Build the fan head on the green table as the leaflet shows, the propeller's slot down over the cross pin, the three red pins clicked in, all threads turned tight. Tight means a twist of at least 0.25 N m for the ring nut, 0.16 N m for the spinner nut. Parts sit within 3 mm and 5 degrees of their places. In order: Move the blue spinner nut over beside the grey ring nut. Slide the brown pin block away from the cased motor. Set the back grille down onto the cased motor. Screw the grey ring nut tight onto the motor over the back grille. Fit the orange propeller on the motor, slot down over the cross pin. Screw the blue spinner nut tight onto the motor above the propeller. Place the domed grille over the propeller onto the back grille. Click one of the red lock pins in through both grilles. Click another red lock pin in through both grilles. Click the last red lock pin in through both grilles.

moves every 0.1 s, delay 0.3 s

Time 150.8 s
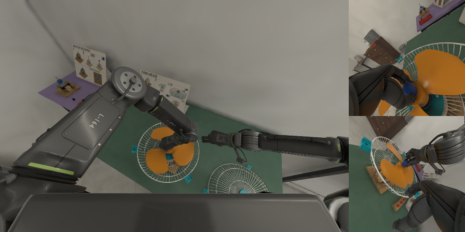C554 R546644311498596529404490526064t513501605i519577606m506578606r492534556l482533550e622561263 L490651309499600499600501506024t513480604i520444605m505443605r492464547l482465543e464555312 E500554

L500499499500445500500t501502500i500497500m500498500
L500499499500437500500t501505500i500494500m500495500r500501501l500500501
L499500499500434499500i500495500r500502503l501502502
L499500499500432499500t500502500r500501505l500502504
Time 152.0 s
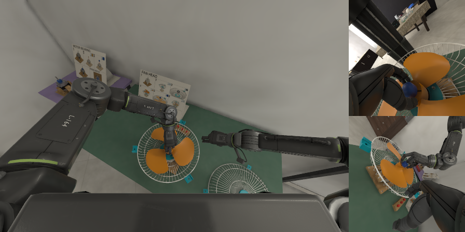C554 R547644311498596529404490526064t513501605i519577606m506578606r492534556l482533550e622561263 L491651309500600500481500598037t513486604i520436605m506436605r492466553l482467547e433563312 E500554

L500499499497432497500l500500501
L500498499497443497500l500500502
L500497498497455497500
L500497499498464498500e515474508
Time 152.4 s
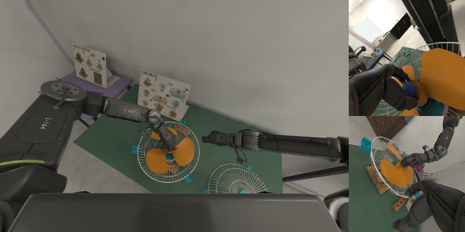C554 R547644311498596529404490526064t513501605i519577606m506578606r492534556l482533550e622561263 L491651309503600500419503558037t513486604i520436605m506436605r492466555l482467548e417562308 E500554

L499498499498468499500
L498500500499466501500e503495501
L498500500498455502500e496509498
L498500499498444503500e484529492
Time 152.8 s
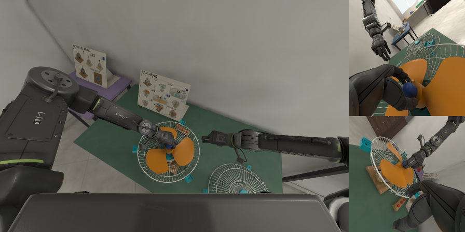C554 R547644311498596529404490526064t513501605i519577606m506578606r492534556l482533550e622561263 L492651309507600499400507506037t513486604i520436605m506436605r492466555l482467550e418552309 E500554

L497501498497437504500e477550485
L496501497497434505500t501498500e478570478
L495502497498433506500
L494501497498439506500e512555490
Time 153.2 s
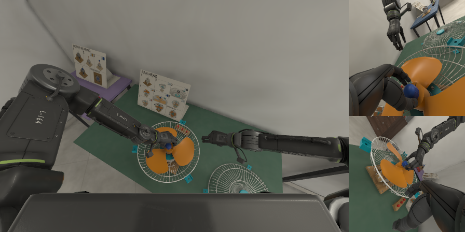C554 R547644311498596529404490526064t513501605i519577606m506578606r492534556l482533550e622561263 L492650310507600500408507460038t512487604i520436605m506436605r492466555l482467550e418553309 E500554

L496500497500458504500e517533497
hold
hold
hold
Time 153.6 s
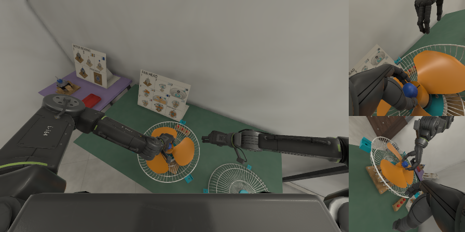C554 R547644311498596529404490526064t513501605i519577606m506578606r492534556l482533550e622561263 L491651310501600499457500410037t513486604i520436605m506436605r492466555l482467550e415573304 E500554

hold
hold
Lt500496500i500504500m500504500
L500499500500501500500t500495500m500505500
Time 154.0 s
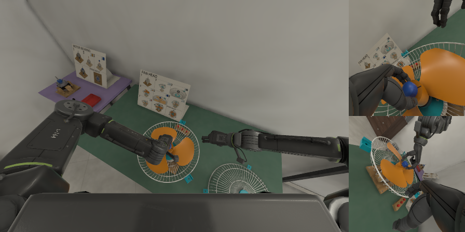C554 R547644311498596529404490526064t513501605i519577606m506578606r492534556l482533550e622561263 L491651309500600500475500403037t513485604i520436605m506436605r492466555l482467550e417577304 E500554

Li500504500m500505500
Lt500496500i500504500m500505500
L499500499500501500500t500499500i500504500m500505500
Lt500501500i500504500m499500500
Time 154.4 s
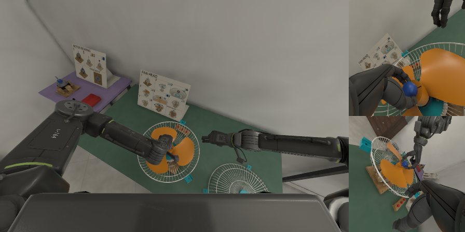C554 R547644311498596529404490526064t513501605i519577606m506578606r492534556l482533550e622561263 L491651309500600500475500403031t513483604i520439605m506439605r492466555l482467550e417577304 E500554

L499500499500502500500t500494499i499501500m500503499
Lt501482495i498506498m499508496r500500498l500500498
Lt502476493i498509498m500511496l501500498
L499499499500502499500t502478493i499510497r500500497
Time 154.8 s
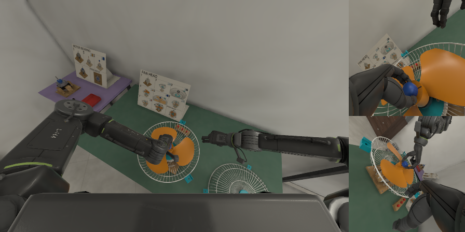C554 R547644311498596529404490526064t513501605i519577606m506578606r492534556l482533550e622561263 L491651309500600500474500404028t513482605i521442605m505441606r492466555l482467550e417576304 E500554

L499499499500508499500m500511496l501500498
L499499499500515498500r500500498
L498499499500527498500t501479493r500500498l500500498
L498499499500539497500r500500498l500500498e476478495
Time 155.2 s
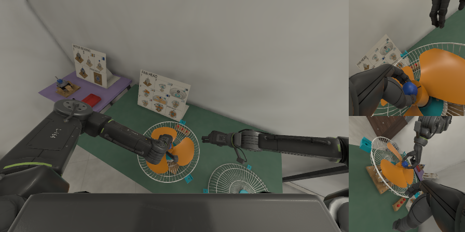C554 R547644311498596529404490526064t513501605i519577606m506578606r492534556l482533550e622561263 L491651309500600500471500404024t513479604i520443605m505442605r492466553l483467548e417576304 E500554

L498499499501551497500t500478493i499510497m500512496r500500498e473475493
L499499499502561496500t500475491i498512496m499513495r500500498l500500498
L499499499502566496500t501472489i498513496m499514494r500500498
L499499499503569496500t502471488i498514496m499515494r500499498l500499498
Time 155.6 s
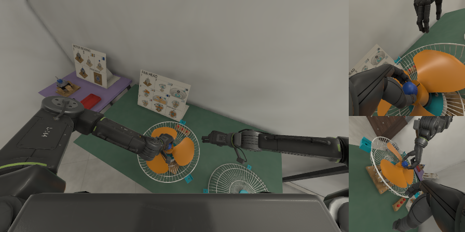C554 R547644311498596529404490526064t513501605i519577606m506578606r492534556l482533550e622561263 L491651309502600500444501417024t514479604i520443605m505442605r492466551l482467546e412572303 E500554

L499499500503569497500
L499498500503570498500
L499498500503570499500e555468521
L499498500503570501500r499499499l500499499e553482516
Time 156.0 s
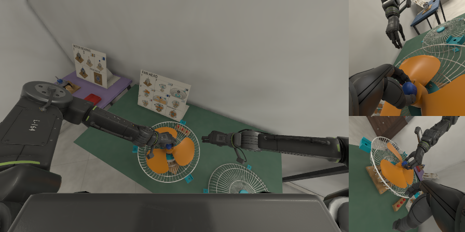C554 R547644311498596529404491526064t513501605i519577606m506578606r492534556l482533550e623561263 L492651309505600500403505475023t513479604i520443605m504442605r492466548l482466544e411560305 E500554

L499499499503570503500e547498512
Re499499502 L499499499503571504500e539512508
L499499499503571505500t500470488r500499499e533523505
L499499499503570505500e530533503
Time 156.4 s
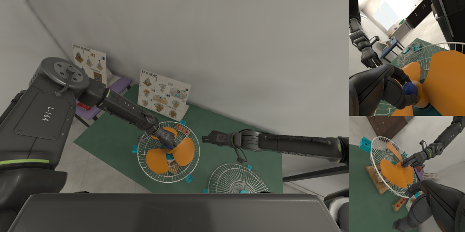C554 R547644311498596529404490526064t513501605i519577606m506578606r492534556l482533550e623561263 L492651309507600500413506549023t514480604i520444605m504444605r492465548l482465543e426548312 E500554

L499499499503570504500e530535501
L499499500502568503500
L499499500501564502500
L500499500501559502500
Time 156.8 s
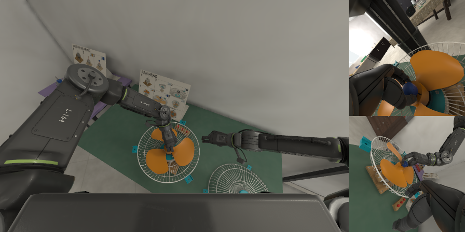C554 R547644310498596529404490526064t513501605i519577606m506578606r492534556l482533550e622561262 L491651308503600499473502596023t514480604i520444605m504444605r491464547l482465542e437554313 E500554

L500499499501553501500e533502498
L500499499500547501500e527505498
L500499499500541500500
L499499499500536500500t497470488m501513495
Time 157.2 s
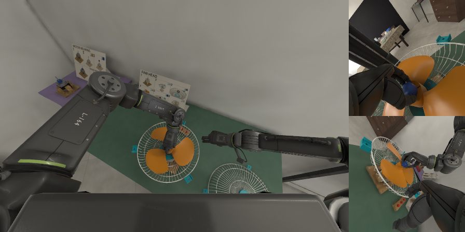C554 R547644311498596529404490526064t513501605i519577606m506578606r492534556l482533550e622561263 L490651309500600499541500591023t513480604i520444605m504443605r491464547l482465542e448559314 E500554

L499499500500531500500e519492498
L499499500501526500500t494471488m501512495
L499499500501518500500
Lt493471488
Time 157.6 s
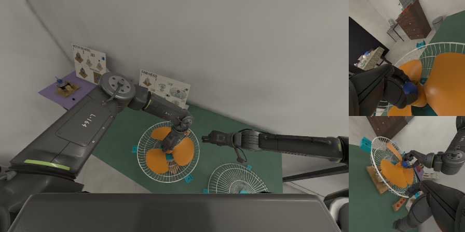C554 R547644311498596529404490526064t513501605i519577606m506578606r492534556l482533550e622560263 L491651309500600499576500565023t518479604i519443605m504445605r491464547l482465542e455560313 E500554

L498499500500505500500
Lt490471488
hold
hold
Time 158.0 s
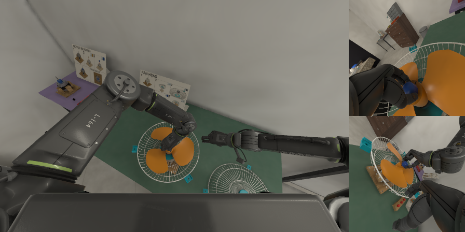C554 R546644311498596529404490526064t513501605i519577606m506578606r492534556l482533550e622561263 L491651309500600500587500550023t518479604i519443605m505444605r491464547l482465542e459558313 E500554

L499499500500508500500t489471488
L499499500500515500500
L499499500501521500500
L499499500501522500500t487471488
L499499498500517500500
